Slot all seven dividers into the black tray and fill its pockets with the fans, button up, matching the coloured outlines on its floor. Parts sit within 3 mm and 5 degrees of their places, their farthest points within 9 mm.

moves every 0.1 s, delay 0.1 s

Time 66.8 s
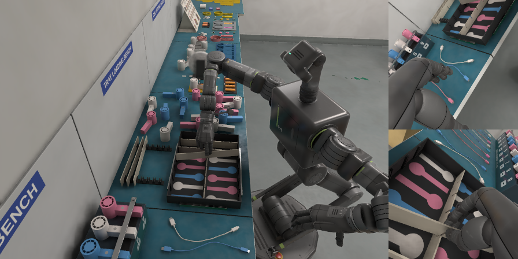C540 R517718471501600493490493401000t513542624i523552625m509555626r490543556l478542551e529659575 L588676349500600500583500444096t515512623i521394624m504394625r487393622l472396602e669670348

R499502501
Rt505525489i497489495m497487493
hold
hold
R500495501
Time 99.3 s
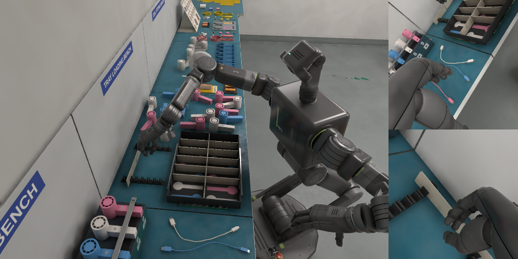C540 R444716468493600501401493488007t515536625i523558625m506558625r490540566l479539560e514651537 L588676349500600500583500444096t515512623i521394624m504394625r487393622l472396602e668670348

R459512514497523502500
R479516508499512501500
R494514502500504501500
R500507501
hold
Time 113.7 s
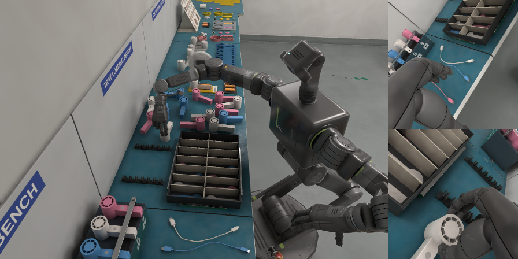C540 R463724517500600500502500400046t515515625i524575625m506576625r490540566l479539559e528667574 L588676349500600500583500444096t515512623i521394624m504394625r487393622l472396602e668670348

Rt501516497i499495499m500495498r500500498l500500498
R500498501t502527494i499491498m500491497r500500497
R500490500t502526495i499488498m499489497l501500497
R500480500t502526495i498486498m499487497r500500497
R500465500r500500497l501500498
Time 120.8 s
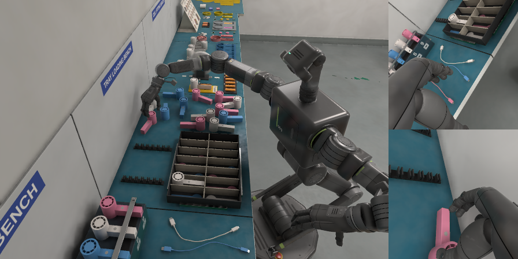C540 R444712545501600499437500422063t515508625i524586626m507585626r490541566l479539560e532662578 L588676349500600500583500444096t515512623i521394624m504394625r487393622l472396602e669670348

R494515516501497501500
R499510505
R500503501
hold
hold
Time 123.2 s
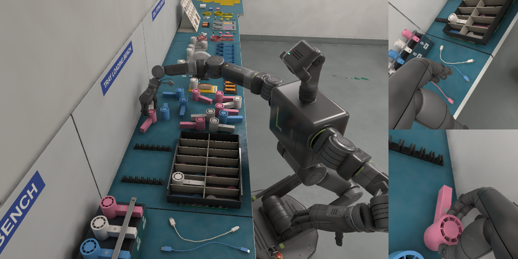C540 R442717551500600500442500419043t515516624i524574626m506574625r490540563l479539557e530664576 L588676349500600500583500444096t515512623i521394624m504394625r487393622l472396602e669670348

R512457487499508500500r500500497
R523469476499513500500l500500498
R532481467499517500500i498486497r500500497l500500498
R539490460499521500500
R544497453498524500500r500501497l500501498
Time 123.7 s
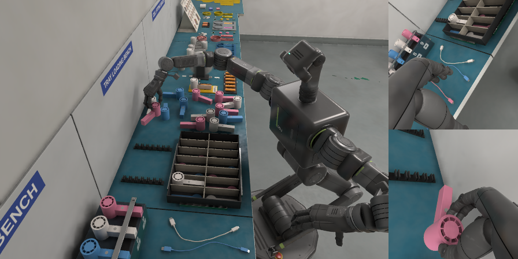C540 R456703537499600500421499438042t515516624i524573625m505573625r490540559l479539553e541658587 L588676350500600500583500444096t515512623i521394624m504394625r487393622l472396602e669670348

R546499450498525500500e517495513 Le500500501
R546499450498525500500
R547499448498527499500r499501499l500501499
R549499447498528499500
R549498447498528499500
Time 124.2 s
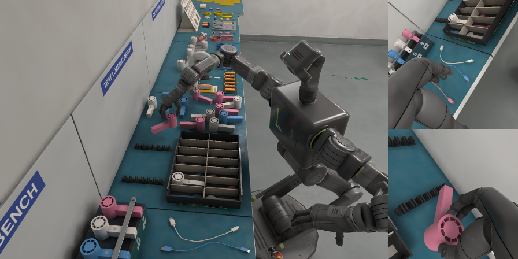C540 R480703511498600497402498480042t515516624i524573625m505573625r490542557l478541552e543654588 L588676349500600500583500444096t515512623i521394624m504394625r487393622l472396602e669670348

R549499447498528499500m501485496r500501499l500501499e466476463
R549500446498528499500e459471448
R548500447498528499500e458468434
R546505450498527499500e460476425
R541509456498524498500e468483426
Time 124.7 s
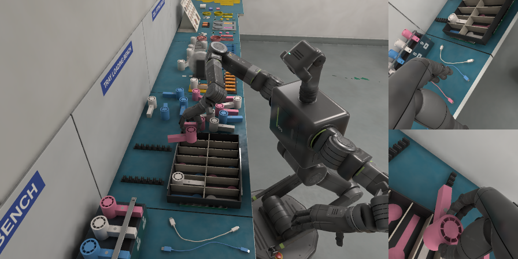C540 R504704485497600495404498527043t515516624i524573625m507573626r490542556l478542551e525641562 L588677349500600500583500444096t515512623i521394624m504394625r487393622l472396602e669670348

R527515472498515498500
R512518488499507499500
R503514500
hold
hold
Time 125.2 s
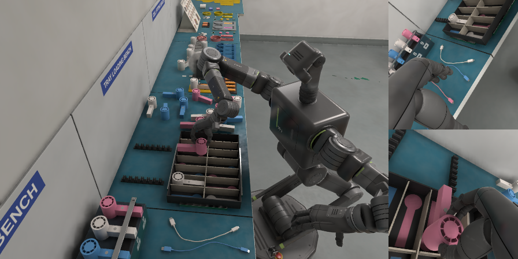C540 R509710480498600494407500536043t515516624i524573625m507573626r490542556l478542551e519642548 L588676349500600500583500444096t515512623i521394624m504394625r487393622l472396602e669670348

hold
R499501500502500499500
R499504500505500499500
R500512501504499499500
R500519501
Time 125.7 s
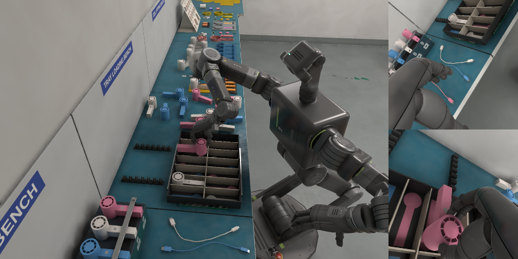C540 R509713479499600499406500535043t515516624i524573625m507573626r490542556l478542551e518642545 L588677349500600500583500444096t515512623i521394624m504394625r487393622l472396602e669670348

R500523502
R500521501
R501516501
R501510501
R500504501
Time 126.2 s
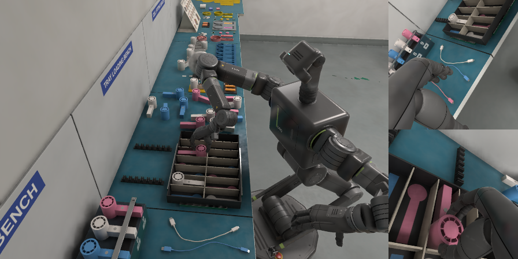C540 R509722479499600499406500535043t515516624i524573625m507573626r490542556l478542551e516648544 L588677349500600500583500444096t515512623i521394624m504394625r487393622l472396602e669670348

hold
R500499501
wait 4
R500499502
hold
hold
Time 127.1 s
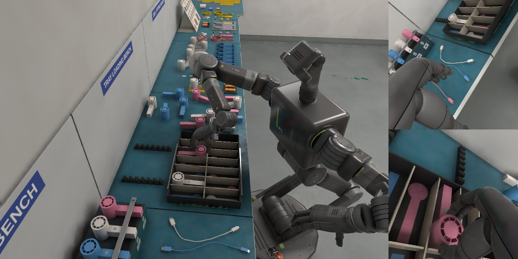C540 R509722480499600499406500535043t515516624i524573625m507573626r490542556l478542551e516649544 L588677349500600500583500444096t515512623i521394624m504394625r487393622l472396602e669670348

hold
R500501501t502521496i498489498m499488496
R500502501501500500500t501507499i499496499m500496499
Rt500499500i500501500m500501500e500497495
Ri500501500
R500498501t500499500i500502500m500502500
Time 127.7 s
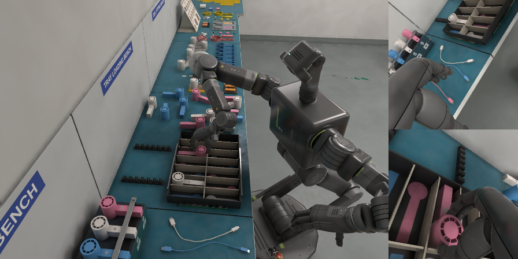C540 R509723480499600500406499535046t516514624i524575626m507574626r490542556l478542551e516648543 L588676349500600500583500444096t515512623i521394624m504394625r487393622l472396602e669670348

R500495501t500499500i500502500m500502500
R499482503t500495500i500506500m500507500r500499501l500499501
R498470509t500492500i500510500m500511500r500497503
R494471529t500495500m500509500r500498506l501498505
R490480549t500499500l501499503e524496558
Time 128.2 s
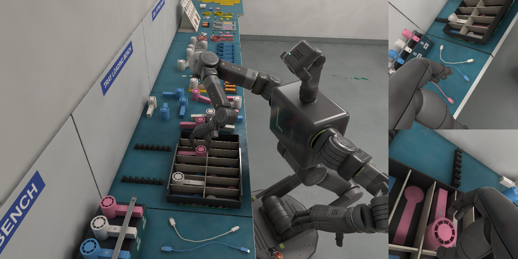C540 R509715482499600500406499535061t515508624i524583626m507584626r490540558l478541552e519644550 L588677349500600500583500444096t515512623i521394624m504394625r487393622l472396602e669670348

R487491563i499501500m500501500r500500503l501499506e533505570 Le498503499
R485496567r500500502e541513571
R485500567500501500500r500500502l500499504e547521568
R485499568r500500502
R485500568r500500502
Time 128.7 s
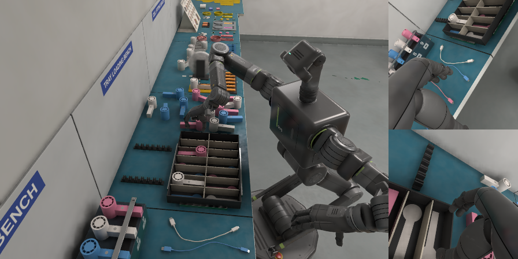C540 R501711517499600499407500536063t515508624i524586626m507586626r490540564l478539559e540651585 L588677349500600500583500444096t515512623i521394624m504394625r487393622l472396602e668671348

R485500569r500500502
R484500568
R484500567501500500500
R484500568
R485500567e541526511
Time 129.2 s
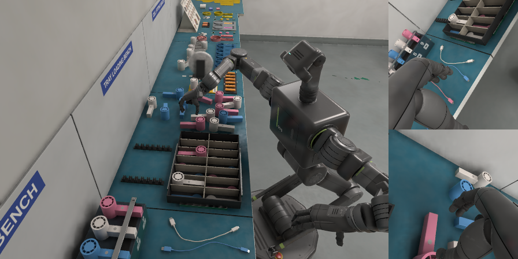C540 R494711548499600499407500536063t515508624i524586626m507586626r490540566l478539560e568669602 L589676350500600500583501444096t515512623i521394624m504394625r487393622l472396602e668671347

R485500567e534524507
R484500566e526519504
R484500567e519514502
R484499568e513509501
R485499566e506506500
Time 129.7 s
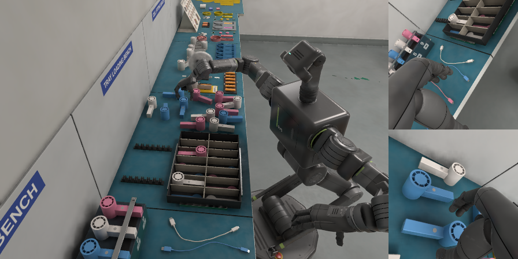C540 R486712582500600499407500536063t515508624i524586626m507586626r490540566l478539560e581678605 L589676350500600500583500444096t515512623i521394624m504394625r487393622l472396602e668671347

R485500565501500500500
R485504562
R487508554
R491512534
R495515516
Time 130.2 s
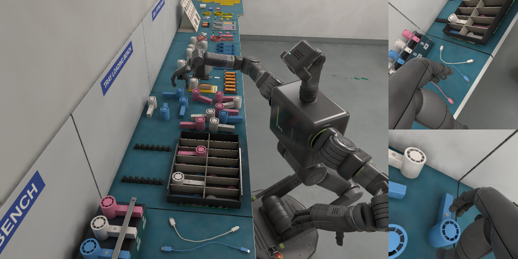C540 R479714613500600500407500536063t515508624i524586626m507586626r490540566l478539560e580676605 L588676350500600500583500444096t515512623i521394624m504394625r487393622l472396602e668671347

R498511503
hold
hold
hold
hold
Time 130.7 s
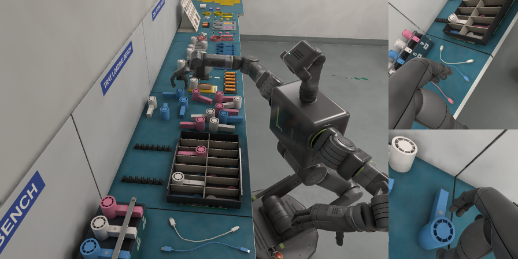C540 R479717615500600500407500536063t515508624i524586626m507586626r490540566l478539560e580676605 L588676350500600500583500444096t515512623i521394624m504394625r487393622l472396602e668671347

hold
R499499499
R499499498
R498499497
R499500498
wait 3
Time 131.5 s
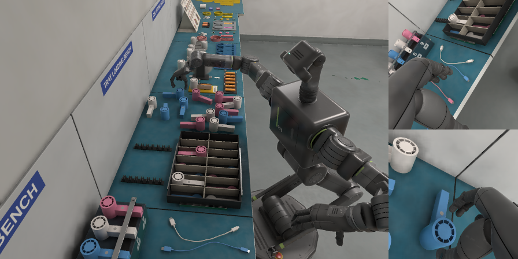C540 R479717614500600500407500536063t515508624i524586626m507586626r490540566l478539560e580676605 L588676350500600500583500444096t515512623i521394624m504394625r487393622l472396602e668671347

R499507500t500505500i500496500m500495500e499504499
R499515500
R499517500t500505500i500496500m500495500
R500514499t500504500i500495500m500494500
R499506499t500504500i500495500m500494500
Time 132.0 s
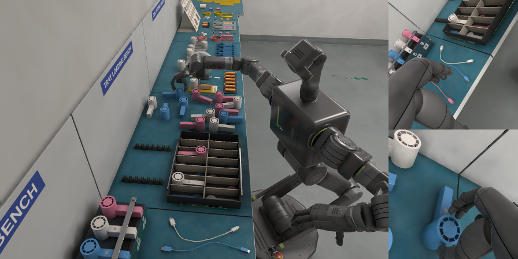C540 R478723615500600500407500536052t515513624i523581626m507580626r490540566l478539560e580677605 L588676350500600500583500444096t515512623i521394624m504394625r487393622l472396602e669670348

Rt500504500i500495500m500494500
Rt499504500i500495500m500494500
Rt499499500i500495500m500499499
Rt500504500i500498500m500497499
R500498499t501515498i500494499m499493498r500501498l501501498
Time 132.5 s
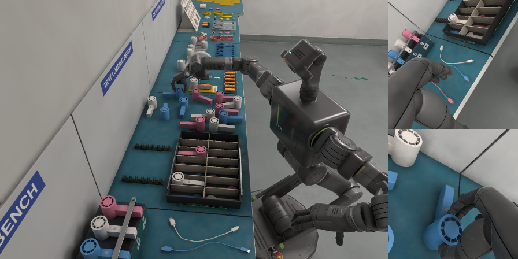C540 R478724615500600500407500536046t515514625i524575626m507575626r490540566l478539560e580677605 L588676350500600500583500444096t515512623i521394624m504394625r487393622l472396602e669670348

R500491499t502525495i499490498m499488497r500500497
R500481499t502527494i499488497m499487496r500500497l501500497
R499465499t502528494i498486497m500485496r500500497l501500497
R499454495r500500497
R501455479t502527493r500500497l500500498
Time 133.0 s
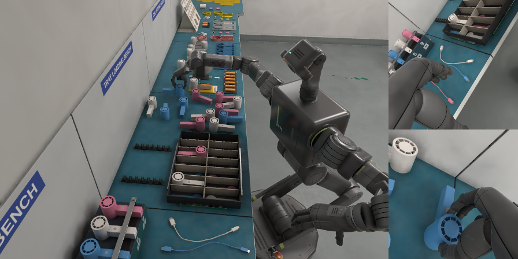C540 R478712614500600500407500536043t515517625i524574625m506574626r490540561l479540556e579676605 L588676350500600500583500444096t515512623i521394624m504394625r487393622l472396602e669670348

R504466460t502528493r500500497l500500498e495501499
R507480443499500499500
R508492435r500501497l500501498
R508499430499499500500
R508500429
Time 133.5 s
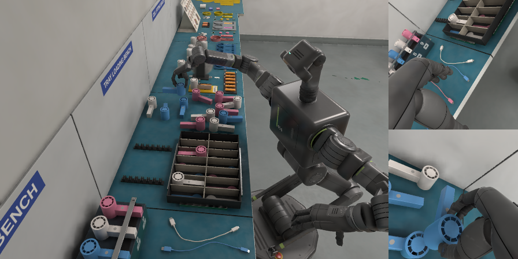C540 R482703583499600499406500535043t515517625i524574625m506574626r490541557l479540552e577674604 L588676350500600500583500444096t515512623i521394624m504394625r487393622l472396602e668670348

R508500429r499501499l500501499
R508499429499499499500
R508500429
R508499430499499500500r500502499l500501499
R508500430
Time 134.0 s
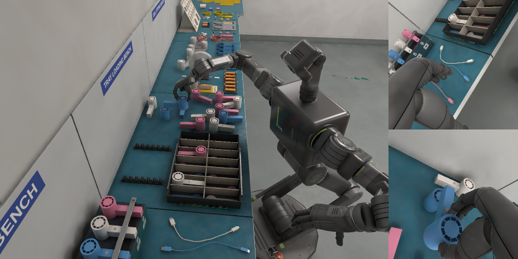C540 R487703547499600499406500534043t515517625i524574625m506574626r490542556l478542551e564665601 L588676349500600500583500444096t515512623i521394624m504394625r487393622l472396602e668670348

R508499431499499500500e455470477 Le500500501
R508499431e453465469
R508499431
R508500430499500500500
R508499430499499500500e453473447
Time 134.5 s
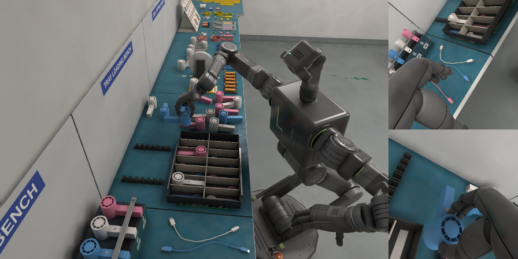C540 R491703516499600498406500534043t515517625i524574625m506574626r490543556l478542551e539649584 L588676349500600500583500444096t515512623i521394624m504394625r487393622l472396602e668671347

R509499430499499500500e457474441 Le502497501
R509499431499499500500e462478436
R509499430e467483435
R509500431499499500500e473487431
R509499430e478493430
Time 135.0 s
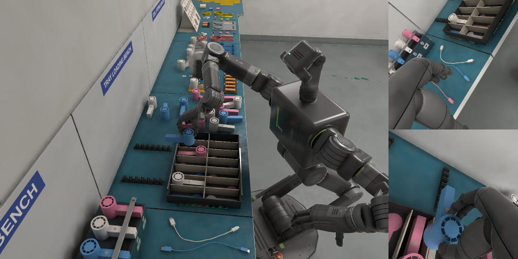C540 R496703480499600498405500532043t515517625i524574625m506574626r490543556l478542551e521639551 L588677349500600500583500444096t515512623i521394624m504394625r487393622l472396602e668670348

R508498432e485496430
R509499431498499501500e491498429
R509500432e497500431
R509498431e502502433
R509500433499499500500e506505435
